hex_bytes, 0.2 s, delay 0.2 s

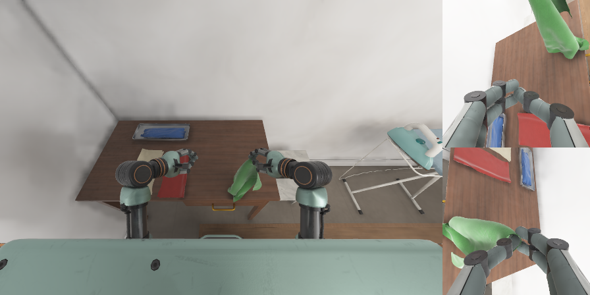R 130 513 305, -45 66 60, 0 -67 74, 0, tips 0 -3 145, 12 7 148, -12 7 147. L -117 517 306, 49 65 58, 0 66 -75, 0, tips 0 5 143, 12 -5 147, -12 -4 146. Base. Head 0 55. Camera 1633, 0 82 57, 100 0 0

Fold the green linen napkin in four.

800800800800800800FFF800800800800800800800800800800800800800800800FFF8007F080C80080D800800800800800800800800800
